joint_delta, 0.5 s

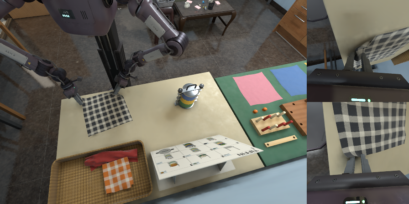R joints 59 50 -125 113 -2 -34 1, 320 -107 24, 31 34 -89, 81 39 44, 16. L joints 32 54 -129 114 45 -25 -172, 217 100 28, 49 -48 -73, 86 37 34, 18. Torso joints 845. Base. Camera 746 410 844, -50 -5 -86, -11 99 1

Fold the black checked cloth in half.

R450544521525534496436500 L519498423500561515498500 B500500500
